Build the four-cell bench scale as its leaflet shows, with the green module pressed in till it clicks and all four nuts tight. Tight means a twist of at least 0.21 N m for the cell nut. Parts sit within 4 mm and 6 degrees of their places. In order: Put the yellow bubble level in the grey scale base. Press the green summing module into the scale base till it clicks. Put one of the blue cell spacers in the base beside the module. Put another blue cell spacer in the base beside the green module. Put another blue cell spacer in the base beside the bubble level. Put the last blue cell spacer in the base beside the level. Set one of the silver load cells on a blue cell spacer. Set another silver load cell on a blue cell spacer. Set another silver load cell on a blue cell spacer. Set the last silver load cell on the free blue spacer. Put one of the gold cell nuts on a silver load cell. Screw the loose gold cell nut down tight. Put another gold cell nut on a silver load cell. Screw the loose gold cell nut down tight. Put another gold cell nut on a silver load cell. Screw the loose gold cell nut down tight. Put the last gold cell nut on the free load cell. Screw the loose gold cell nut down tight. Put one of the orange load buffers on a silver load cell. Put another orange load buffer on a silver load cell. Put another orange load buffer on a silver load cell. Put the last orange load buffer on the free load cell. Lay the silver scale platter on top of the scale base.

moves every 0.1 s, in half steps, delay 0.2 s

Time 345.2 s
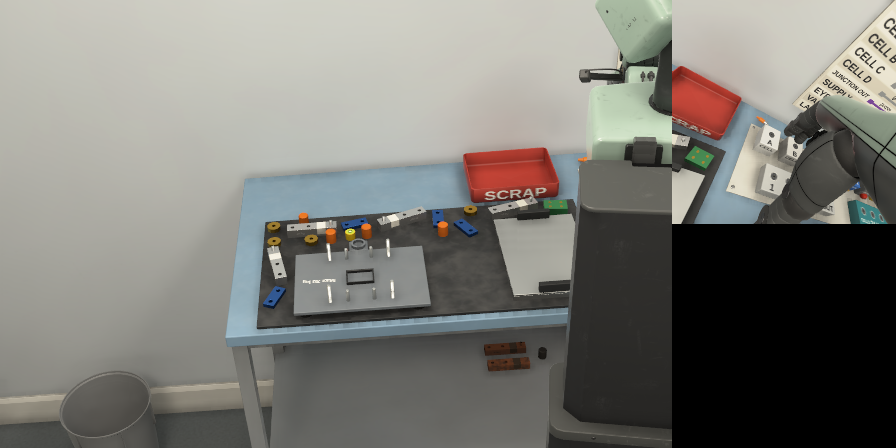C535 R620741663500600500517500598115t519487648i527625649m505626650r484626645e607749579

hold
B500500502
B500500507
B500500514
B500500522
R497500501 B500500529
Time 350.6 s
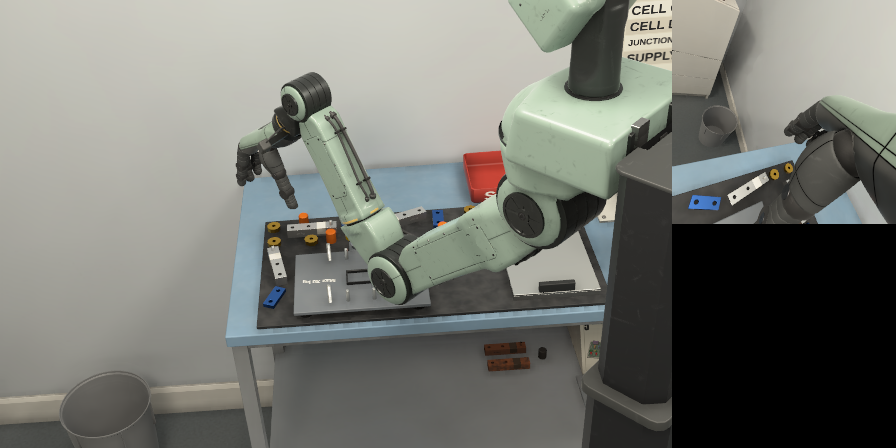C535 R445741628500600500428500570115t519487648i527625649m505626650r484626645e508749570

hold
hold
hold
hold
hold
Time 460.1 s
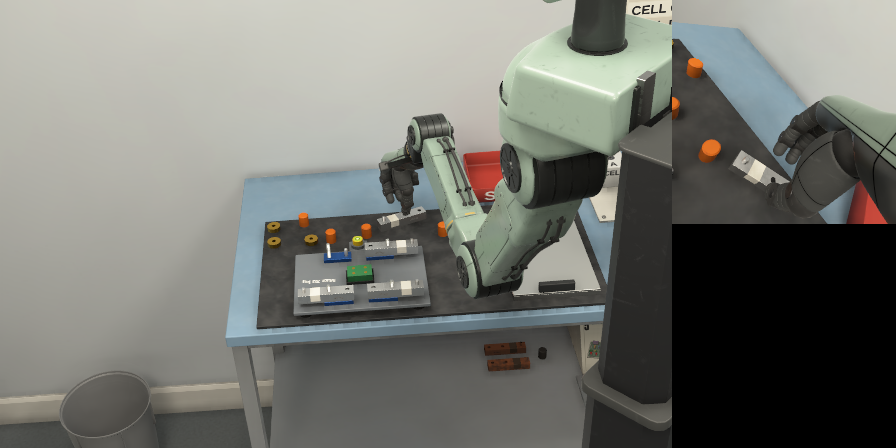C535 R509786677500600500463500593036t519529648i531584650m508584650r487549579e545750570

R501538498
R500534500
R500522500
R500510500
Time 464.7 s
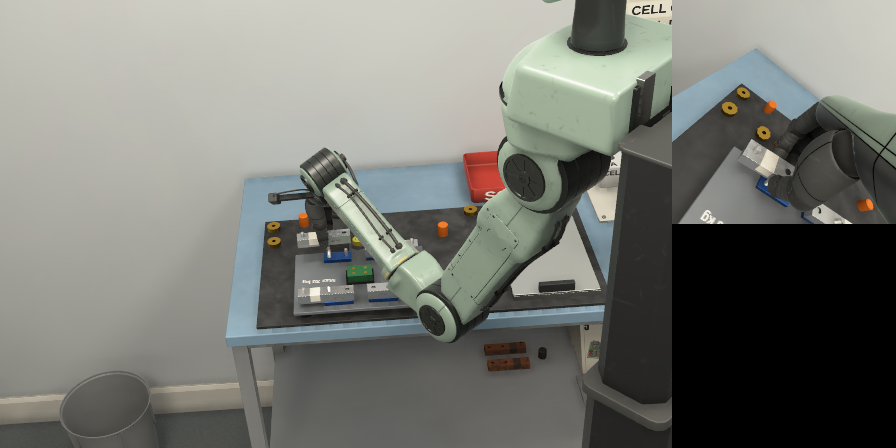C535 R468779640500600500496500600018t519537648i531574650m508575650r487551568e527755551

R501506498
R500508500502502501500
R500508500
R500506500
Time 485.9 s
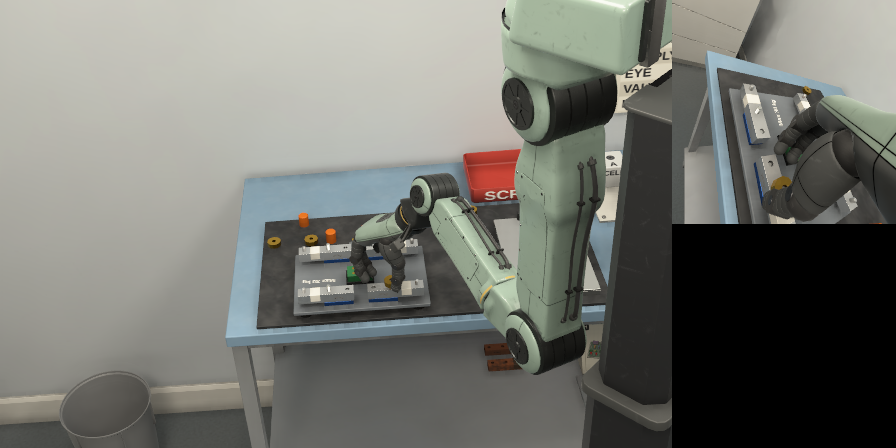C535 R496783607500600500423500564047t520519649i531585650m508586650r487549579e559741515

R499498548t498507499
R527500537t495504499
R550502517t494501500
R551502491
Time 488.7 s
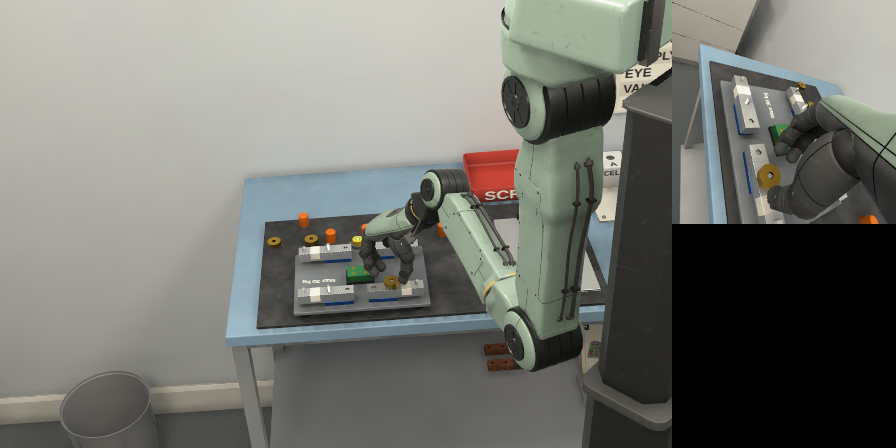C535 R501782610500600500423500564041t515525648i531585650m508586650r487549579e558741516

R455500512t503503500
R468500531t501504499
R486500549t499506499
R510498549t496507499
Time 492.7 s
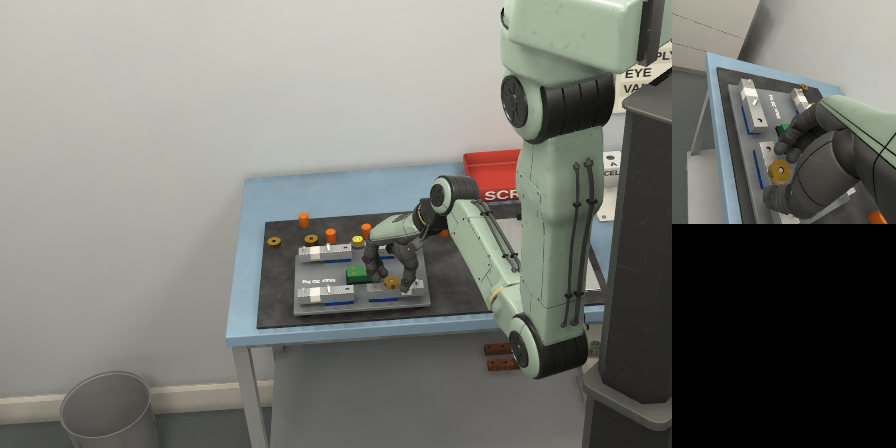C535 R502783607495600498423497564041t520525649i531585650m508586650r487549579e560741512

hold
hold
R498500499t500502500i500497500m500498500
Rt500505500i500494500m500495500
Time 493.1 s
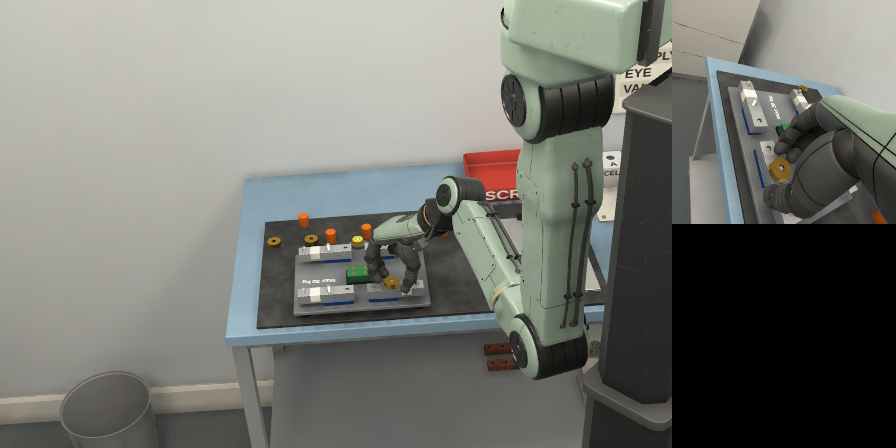C535 R503783607491600497424495564040t520526649i531585650m508586650r487549579e560741512

Ri500494500
Rt499505500i500494500m500495500
Rt499504500i500494500m500495500
Rt500504500i500494500m500495500
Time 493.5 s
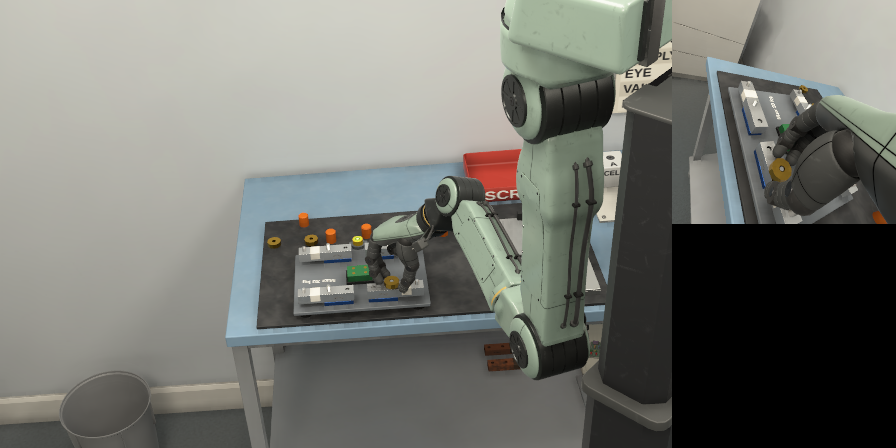C535 R503783607491600497424495564030t520531649i531580650m508581650r487549579e560741512

Rt500504500i500498500m500499500
R500500500500502500500t500505500
R501500498500512500500t500504499i499494499m500497499
R501500498504524497500t501515496i498488497m500491497r500500498
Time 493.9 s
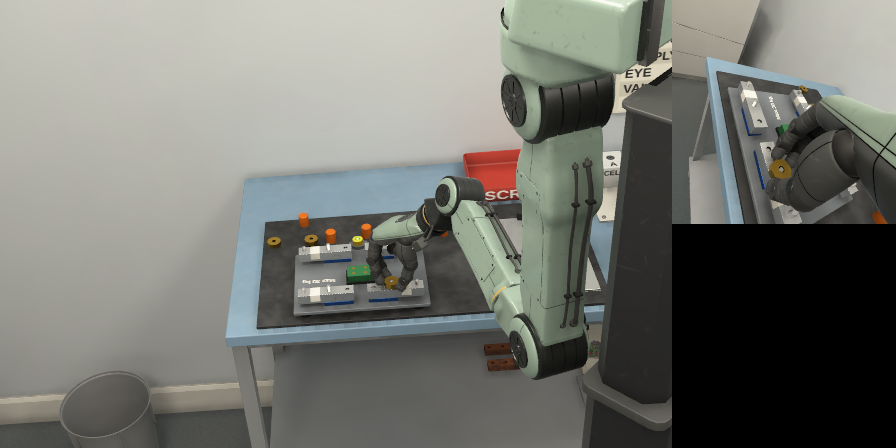C535 R503783607491600497424495565023t520535649i531576651m508578650r487549579e560741512

R499500497504534495500t503525491i497483494m499485494r500500496
R499500497505542494500t504528489i497483493m499484493
R499500497506546492500t505529489i497483494m499483493r500500497
R501500498506548492500r500500497
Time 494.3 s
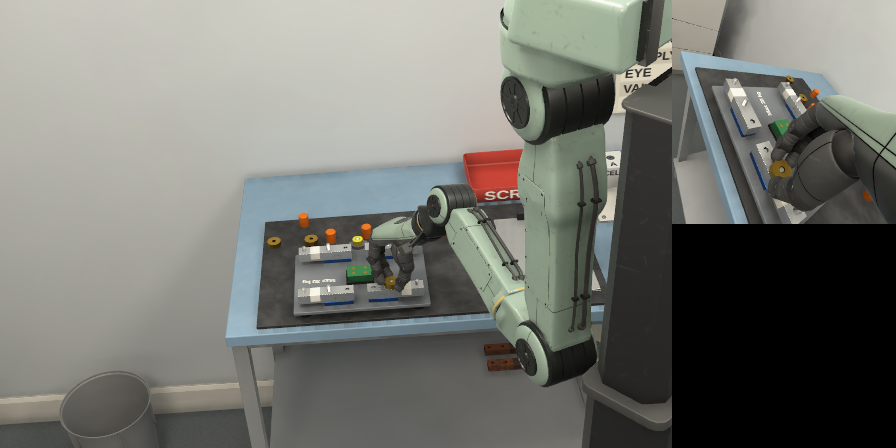C535 R502783606493600500438496579019t518537648i531573650m508577650r487549576e562740508

R500500500503548493500t505528490r500500497
R500500500502546492500r500501497
R500500500502548490500r500501497
R500500500502554490500
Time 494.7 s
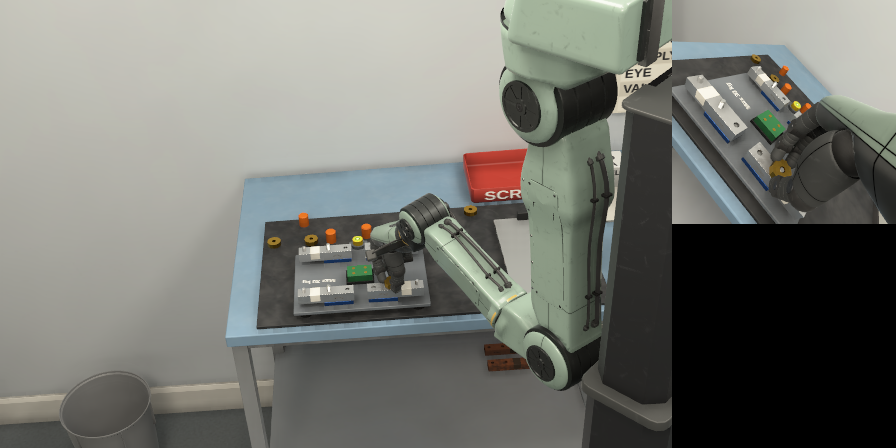C535 R502783606499600504470496595018t518538648i531573650m508577650r487549573e565740507

R500500500502560487500t507528490r500501497
R499498502499554488500
R502498501499540493500
R504498500499524497500t510528490r500501499
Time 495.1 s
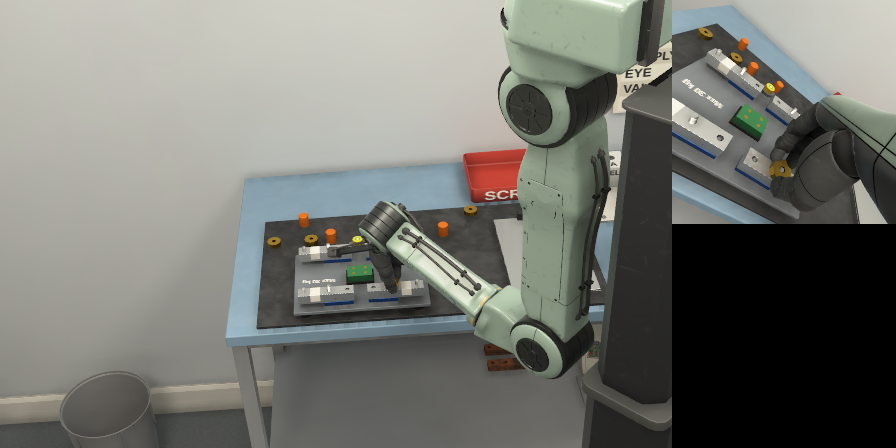C535 R501783607508600505510495599017t516538648i532572650m507577650r487550569e561741514

R504498500499510497500
hold
hold
R504500500498516499500
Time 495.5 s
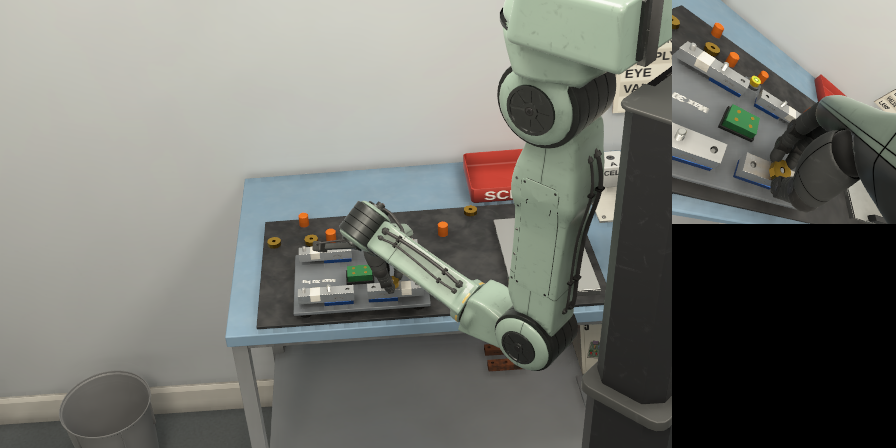C535 R501783607511599503524494597017t516538648i532571650m507577650r487551568e556741518

R504500500498532499500t511529490
R504500500498538499500
R504500500498536499500
R505498498499522497500t512529489m500483493
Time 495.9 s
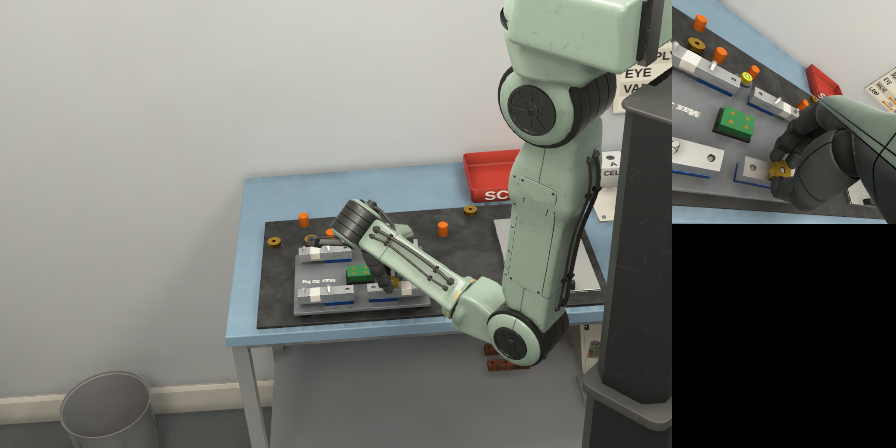C535 R501783607511599501538495592017t516538648i532571650m507577650r487551568e553741521

hold
hold
Rt510522493i497489497m499487495
R505500498t503508498i499496499m500495498
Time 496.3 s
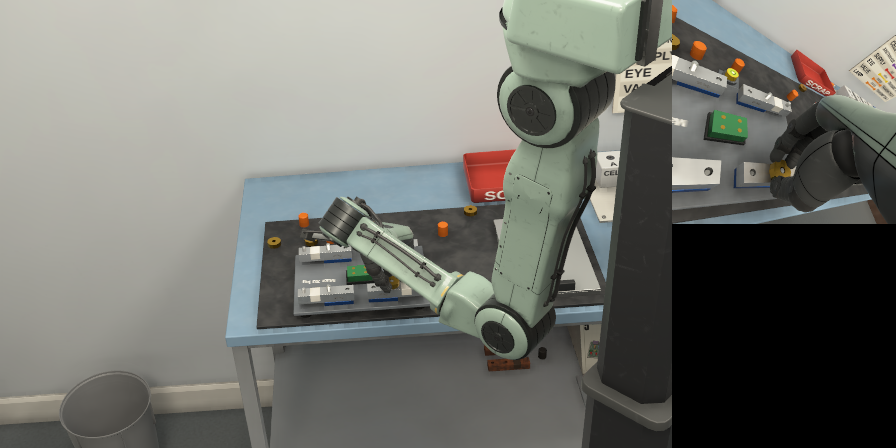C535 R501783607511599500549494587017t516538648i532571650m508577650r487551568e549740524

Rt499500500i500500499m500500499
Rt500499500i500501500m500501500
R505500498i499501500
Rt500500499i499500500m500501500
Rt500498499i499502499m500503500
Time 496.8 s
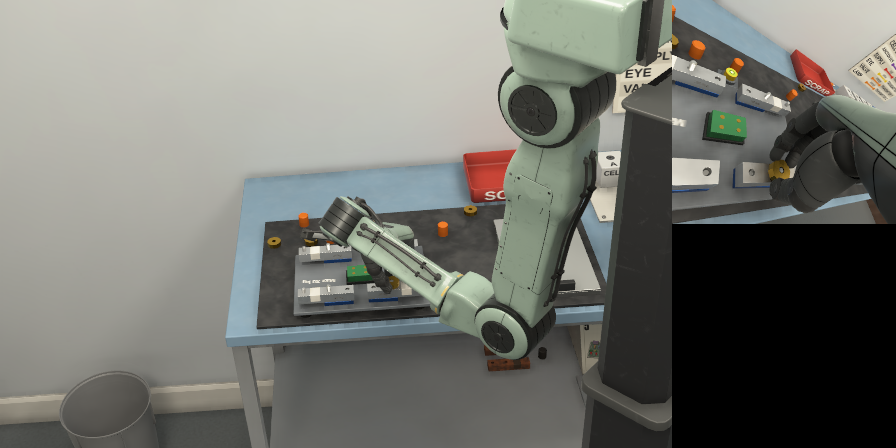C535 R502783607512599500550494587021t516535648i533574650m508578650r487551568e549740524

Rt501494500i499507499m500506500r500499503
Rt503490501i498512499m500508500r500498507
Rt503493501i498512500r500497508
Rt502497500i499505500m500502499r500499507
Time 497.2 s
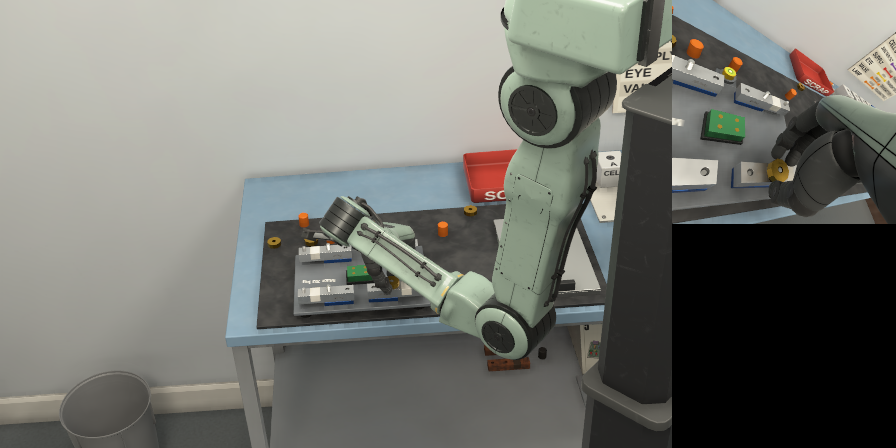C535 R502783607512599499550494586030t516531648i532579650m508582650r487551570e549740524

Rr500499505
Ri500498500m500499500
hold
Rr500500501
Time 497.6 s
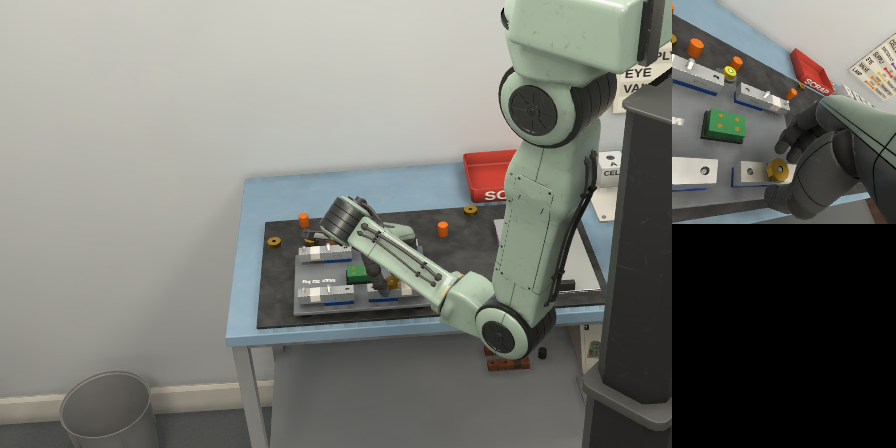C535 R502783607512599499550495587040t519527648i531587650m508586649r487548579e549740524

hold
R500498500
R500490500
R501480503
R506466510499496502500
R513456519499490502500
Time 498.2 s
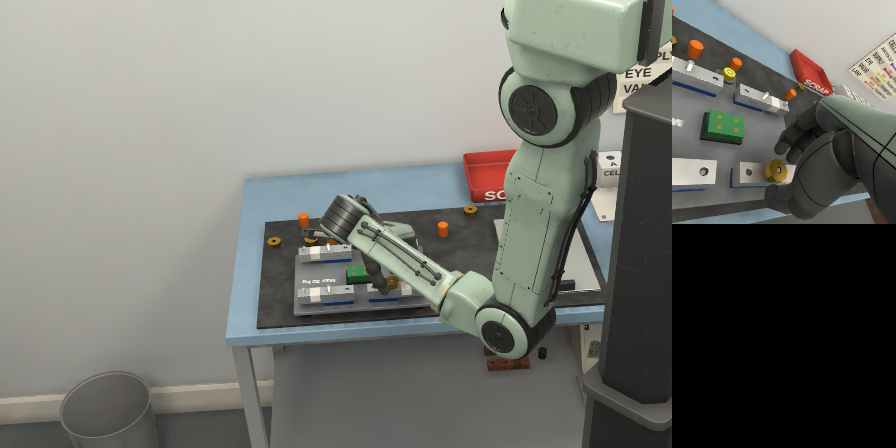C535 R502782607512599499550495587040t519527648i530586650m508586650r487548580e549740524

R524466538499482502500
R535482557501472503500
R546494571501464503500
R553498580501460503500
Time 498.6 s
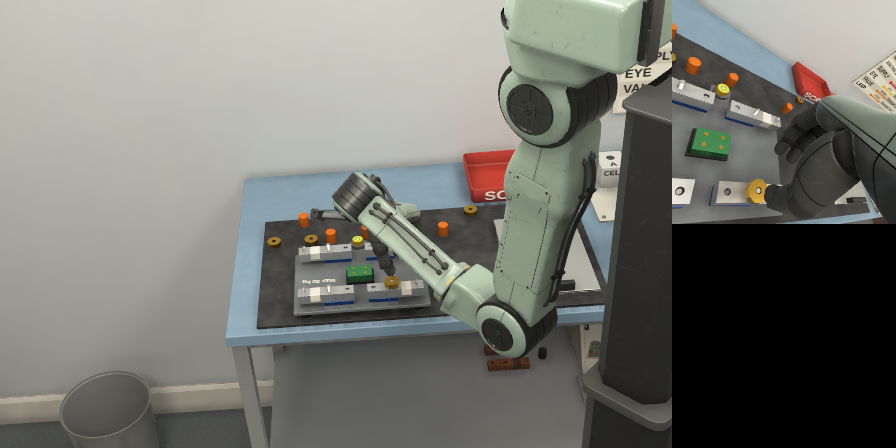C535 R506774613510599500540496591040t519527648i530586650m508586650r487548580e550740525

R555500584500458504500
R554500586502458505500
R554500586502458505500
R554500586500458504500
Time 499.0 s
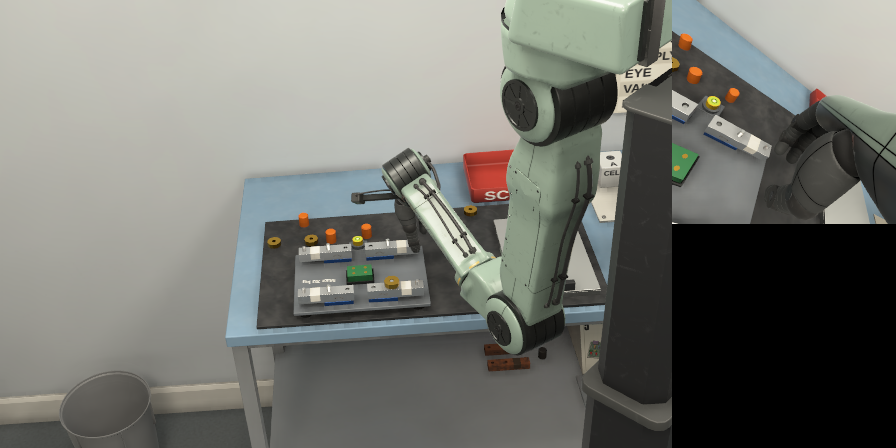C535 R517774631507600501510498599040t519527648i530586650m508586650r487548580e553740526

R554500586501458503500
R555498588501458503500
R555498588500458504500
R556500587498458504500
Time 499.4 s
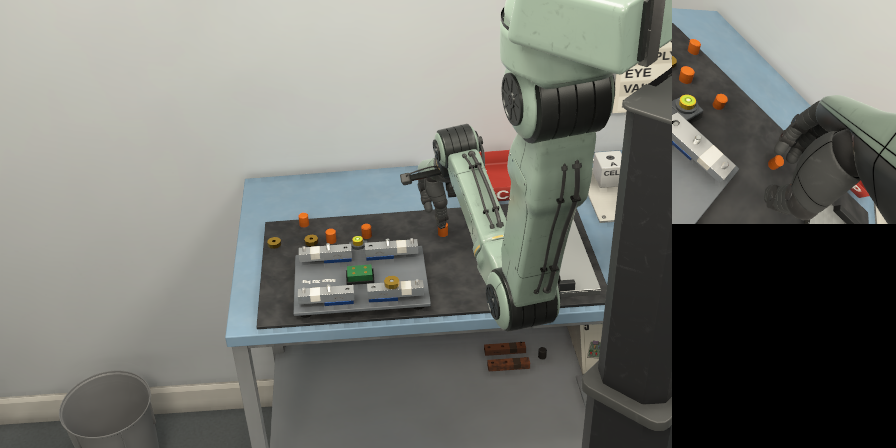C535 R529774650504600502478499598040t519527648i530586650m508586650r487548580e554739536

R554500583498460504500
R550500581498462504500
R544508570499466502500
R537522557499472502500
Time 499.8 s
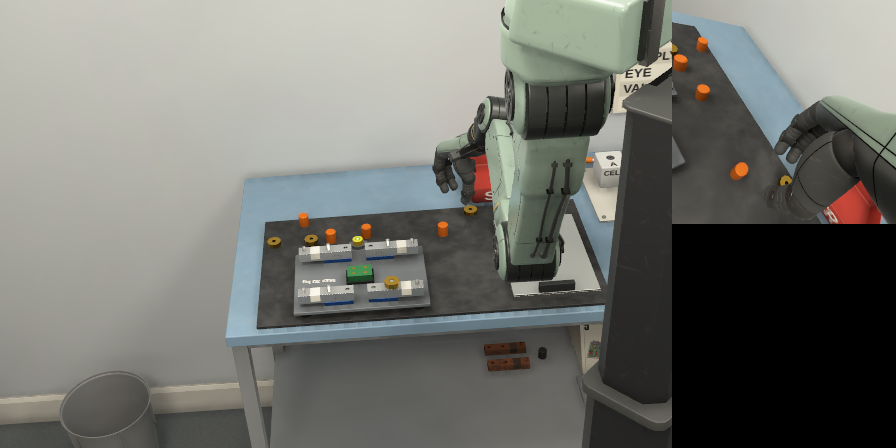C535 R541774668501600501449500586040t519527648i530586650m508586650r487548580e558733557

R525538541499480502500
R515550525500488500500
R506548510
R502532501
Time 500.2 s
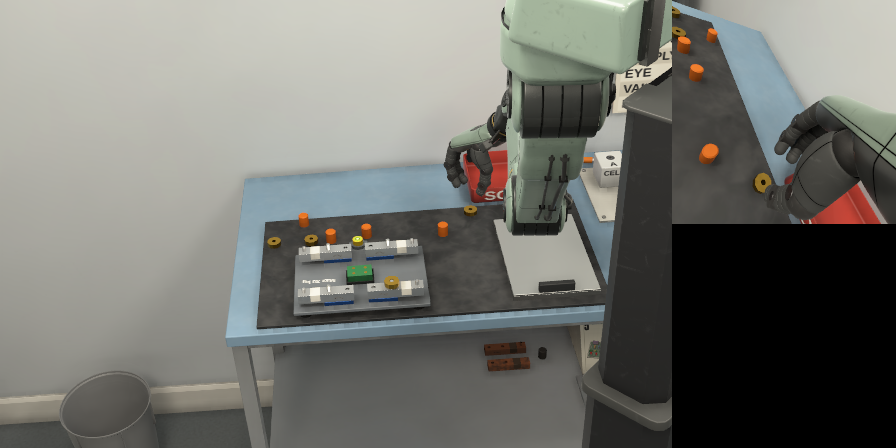C535 R548780680500600499433501574040t519527648i530586650m508586650r487548580e564723575

R499516497
hold
hold
hold
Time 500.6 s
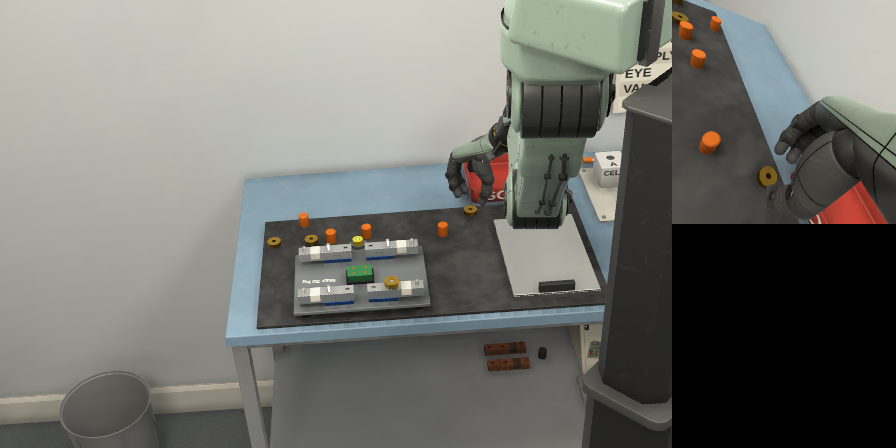C535 R549786681500600499432501574040t519527648i530586650m508586650r487548580e564721577

R497510501
R497520501
R499530502502500501500
R499538502
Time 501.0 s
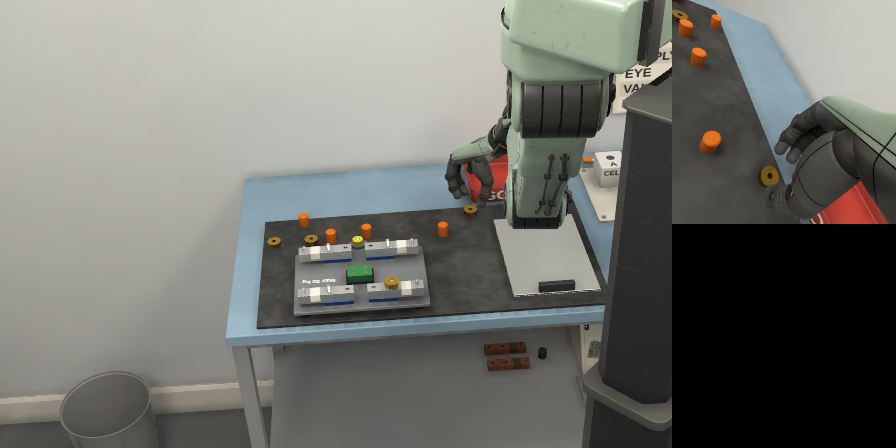C535 R548788681500600499432501574040t519527648i530586650m508586650r487548580e564721577

R500534500
R500522500
R500510500
hold
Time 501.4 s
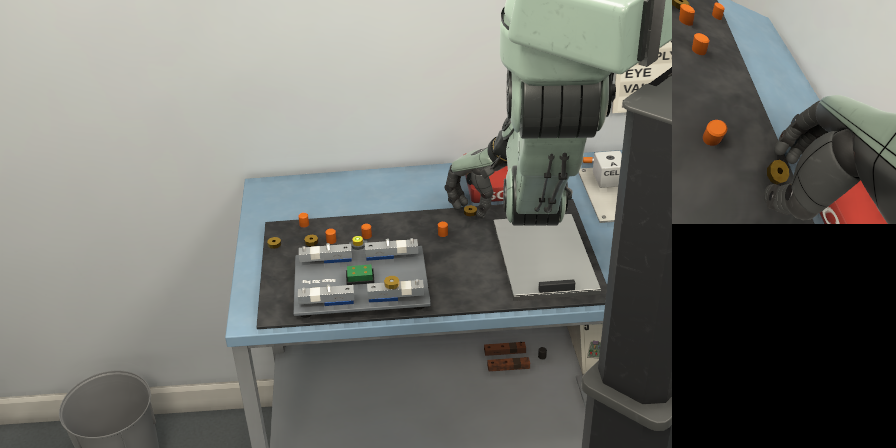C535 R548795681500600500432500574040t519527648i530586650m508586650r487548580e564720578

Ri500501500
Rt501504500i500499500m500498499r500500499
Rt501508499i500497500m500496499r500500496
Rt501510498i500495499m500495498
Rt500498501i500500501m500500501r500500501
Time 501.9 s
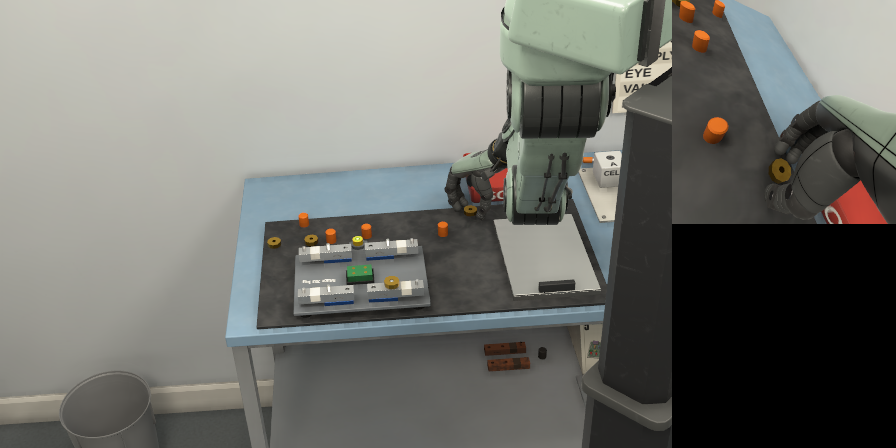C535 R548796681500600500432500574037t519528648i530585650m508584649r487548579e564720579

Ri500498500m500498501r500500503
Ri500497500m500497501
Rt500498500i500495500m500495500
Rm500495500
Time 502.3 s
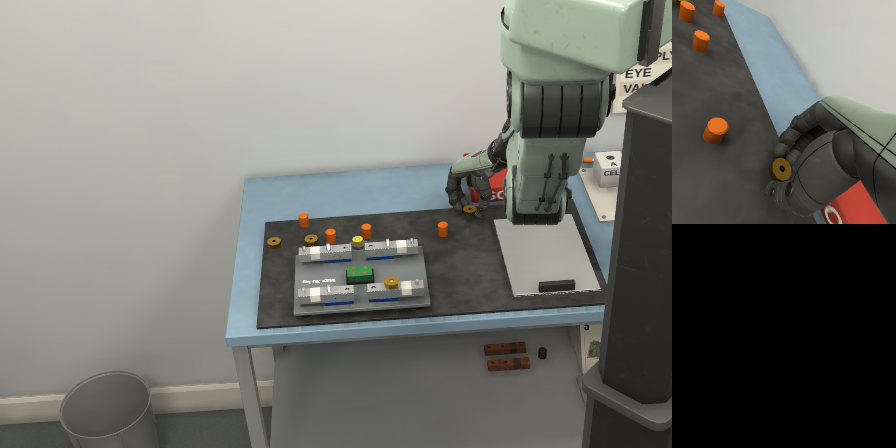C535 R548796681500600500432500574032t520530649i530582650m508581650r487548579e564720579

Ri500496500m500495500
Ri500495500m501500500
Rm500502500
Ri500496500
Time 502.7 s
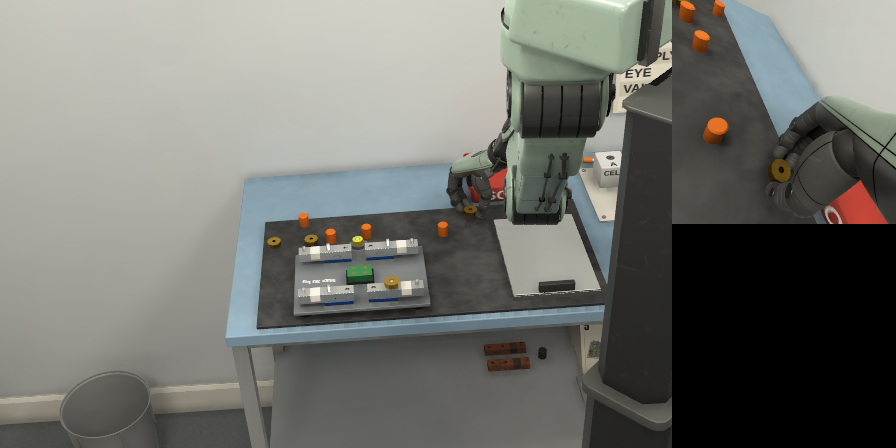C535 R548796681500600500432500574028t520529648i531577650m508575650r487548579e564720579

Rt500504499i500499499m500497499
Rt501514497i499495498m500492497r500500497
Rt501518496i499493498m500490497r500500496
Rt501511498i499494498m500495498
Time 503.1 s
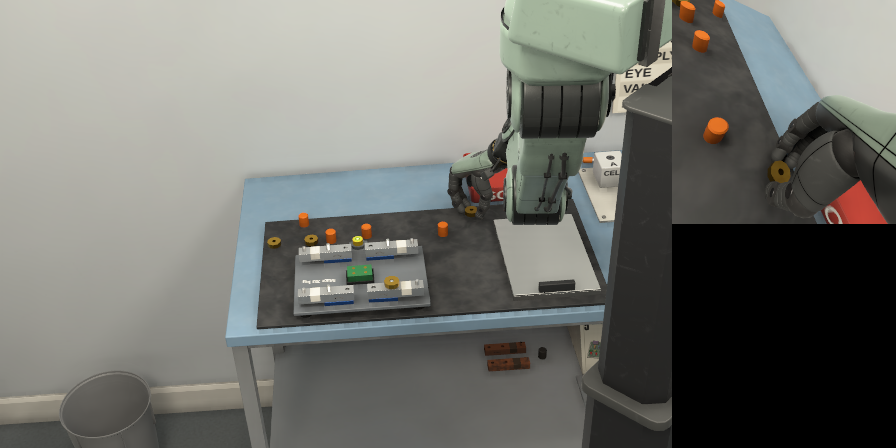C535 R548796681500600500432500574025t519531648i531574649m508576649r487548579e564720579

Rt501512497i499492498m499494498r500500497
Rt501514497r500500497
Rt501515496i499491497m500492497r500500497
Rt502516496r500501497
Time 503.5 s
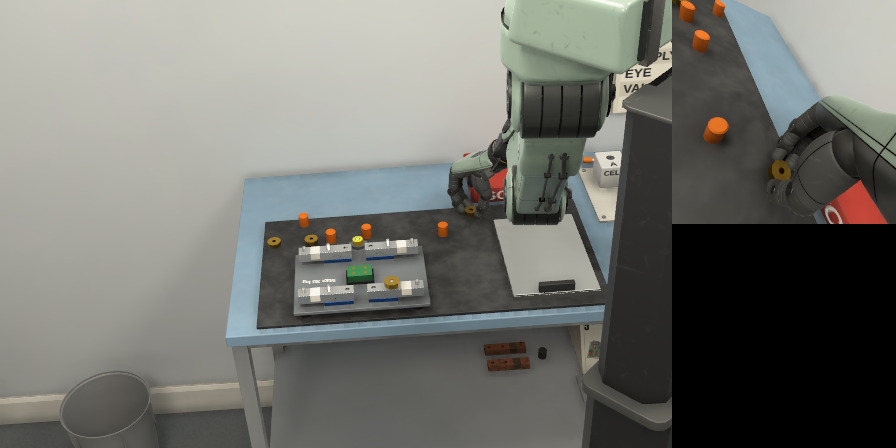C535 R548796681500600500432500574021t519533648i531573649m508574649r487548575e564720579

Rr500501497
R499498497
R493490492r500501497
R483476485500498500500
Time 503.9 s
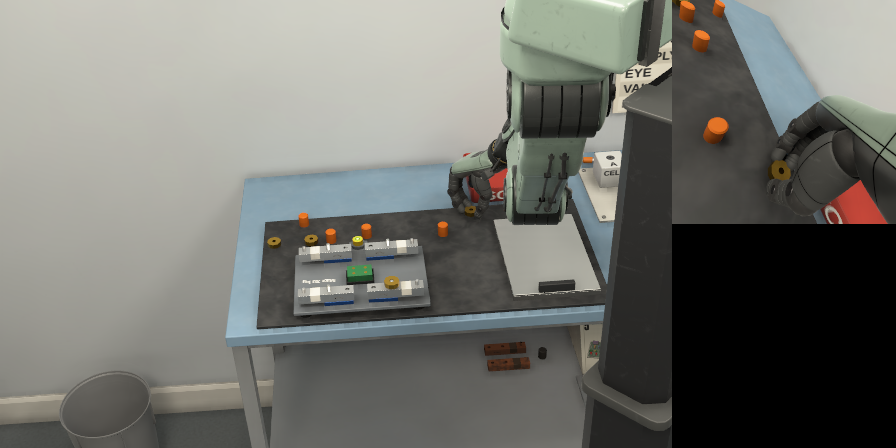C535 R548796681500600500432500574021t519533648i531573649m509573649r487549571e564720579

R468458474
R457446464500496500500t502517495i498491497m499492497r500502499
R446440455t502520495i498490497m499491497
R435436445498496499500t502522493i498488496m499489496
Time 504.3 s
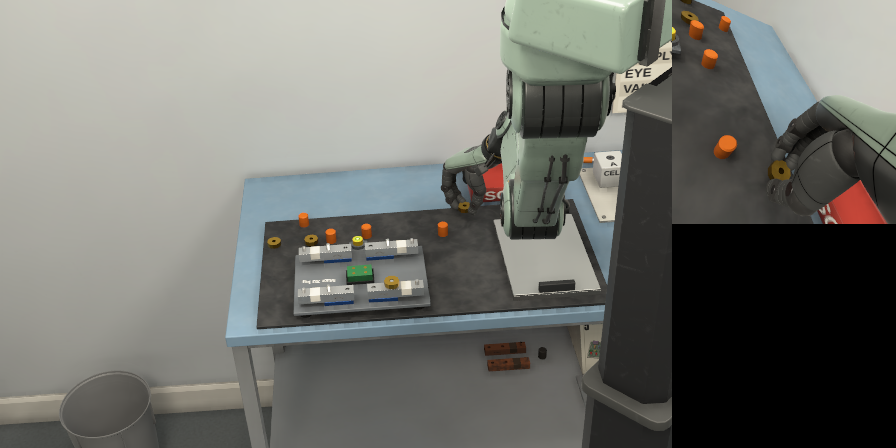C535 R543789677500600501431500573021t519533648i531573649m509573649r487550568e563724573

R428444437498494499500t503523493
R423462434497494501500
R419480433497494501500
R420492431497492501500
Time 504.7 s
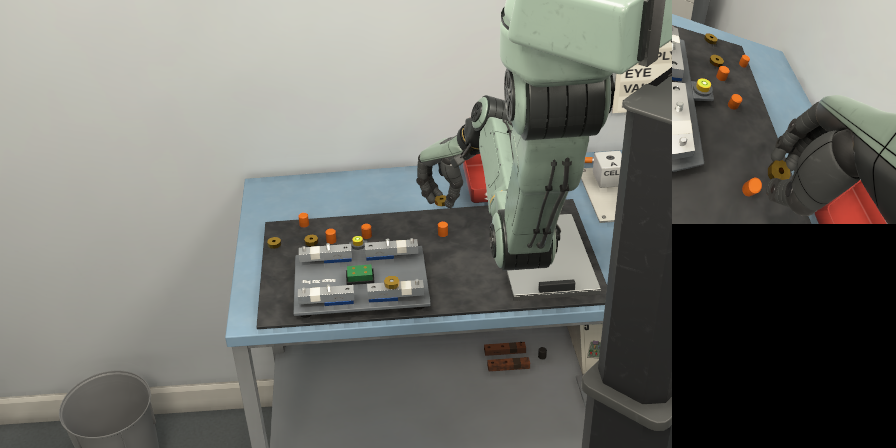C535 R529776664501600501429500570020t520534648i531573649m508573649r487552568e557730562

R422498432499492502500
R424500435499494502500
R434502444498496499500
R449508458498496499500
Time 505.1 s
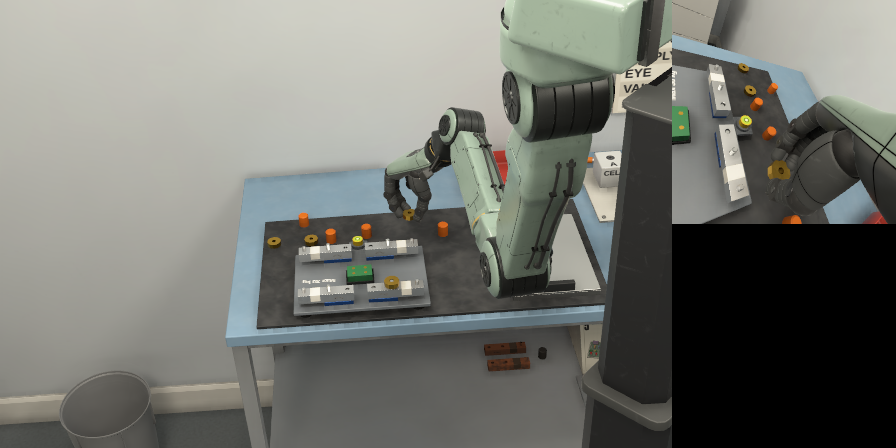C535 R511775649500600501426500567020t520534648i531573649m508573649r487552568e553735551

R469516472499496502500
R485520486t502522494
R495520496t501516496i498491497m500493497
R500512500
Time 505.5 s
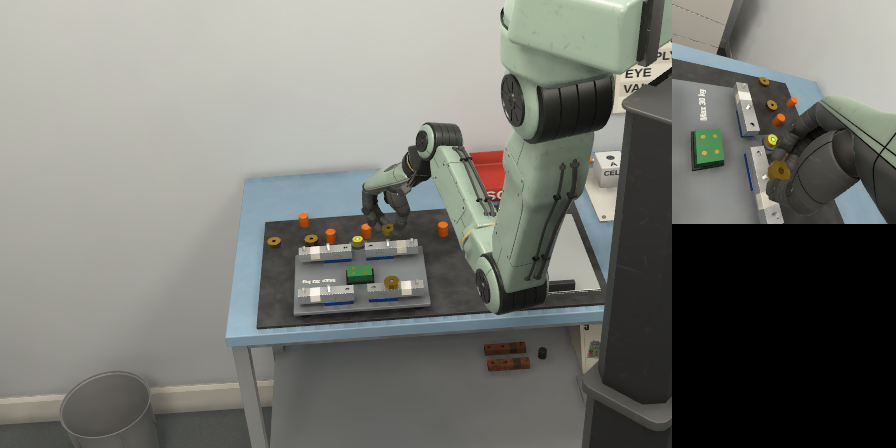C535 R501777641500600500424500565020t520534648i531573649m508573649r487552568e551737544

hold
hold
R500500500
R499500502
R498502504
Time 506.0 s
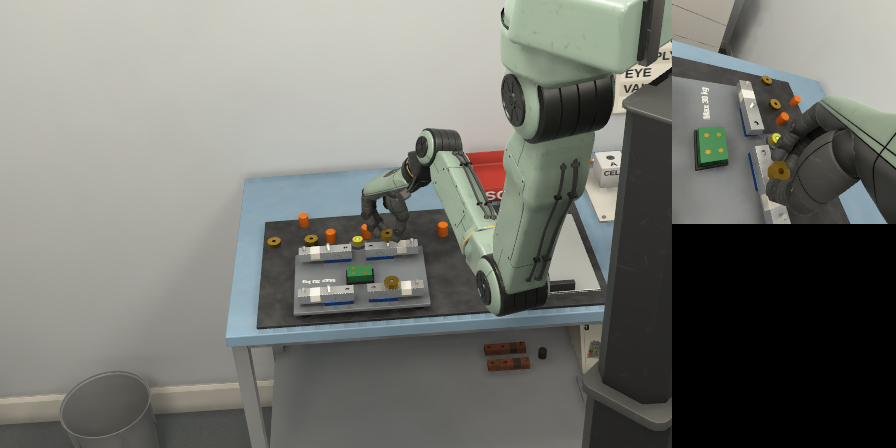C535 R501779641500600500424500565021t520533648i531573649m509573649r487552568e551737544

R498502504502500501500
R499508502
R501512498
R501512498
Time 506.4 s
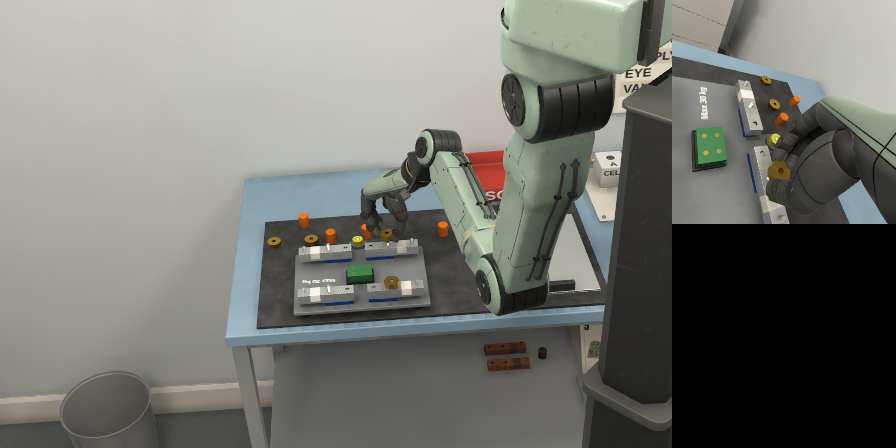C535 R501780642500600501424499565021t520533648i531573649m509573649r487552568e551737544

R500512500
hold
hold
Rt501514497i499493498m499494498
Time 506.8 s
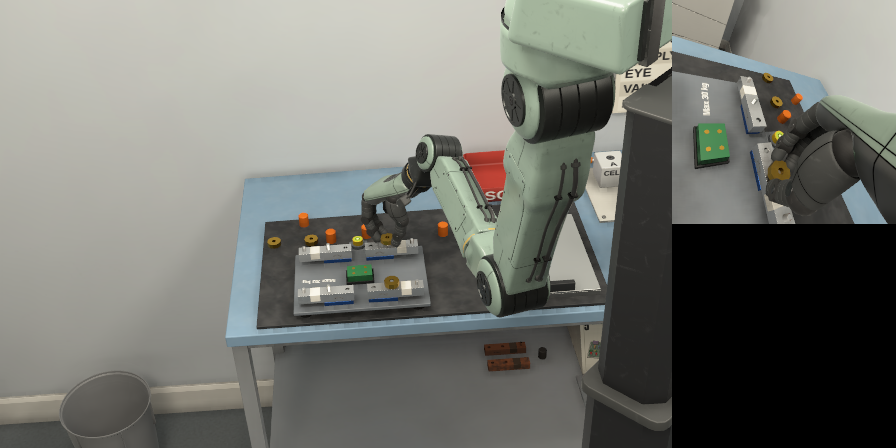C535 R501782641499600501424499565021t520533648i531573649m509572649r487552568e551737543

Rt500505499i500498499m500498499
Rt500499500i500501500m500501500
hold
Rt500499500i500501500m500501500
Ri500501500m500501500
Rt500497500i500503500m500503500
Rt500494500i500509500m500509500r500498503
Rt500493500i500509500m500510500r500497507
Rt500497500i500507500r500497508
